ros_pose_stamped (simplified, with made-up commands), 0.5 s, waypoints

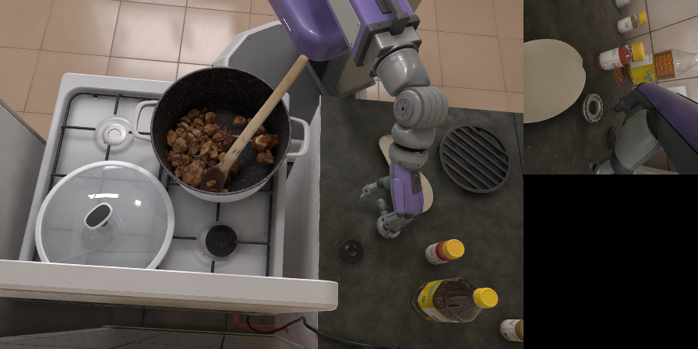R 209 603 37, 51 3 -86, -7 100 -1, 42, tips 15 5 122, 15 89 122, 6 36 87, -9 31 78, -18 32 70. Camera 546 645 825, -20 -25 -95, -90 44 7
pose: {position: {x: 0.2092, y: 0.6030, z: 0.0371}, orientation: {x: -0.036, y: 0.964, z: 0.004, w: 0.263}}
gripper: {position: 0.0424}
thumb: {thumb_x: 0.0149, thumb_y: 0.0051, thumb_z: 0.1221}
index: {index_x: 0.0150, index_y: 0.0892, index_z: 0.1222}
middle: {middle_x: 0.0065, middle_y: 0.0360, middle_z: 0.0872}
ring: {ring_x: -0.0086, ring_y: 0.0312, ring_z: 0.0785}
little: {little_x: -0.0183, little_y: 0.0319, little_z: 0.0705}

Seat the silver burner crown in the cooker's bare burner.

pose: {position: {x: 0.1850, y: 0.6291, z: 0.0290}, orientation: {x: -0.171, y: 0.951, z: 0.042, w: 0.256}}
gripper: {position: 0.0419}
thumb: {thumb_x: 0.0146, thumb_y: 0.0056, thumb_z: 0.1220}
index: {index_x: 0.0147, index_y: 0.0892, index_z: 0.1219}
middle: {middle_x: 0.0065, middle_y: 0.0359, middle_z: 0.0872}
ring: {ring_x: -0.0087, ring_y: 0.0311, ring_z: 0.0782}
little: {little_x: -0.0176, little_y: 0.0322, little_z: 0.0707}
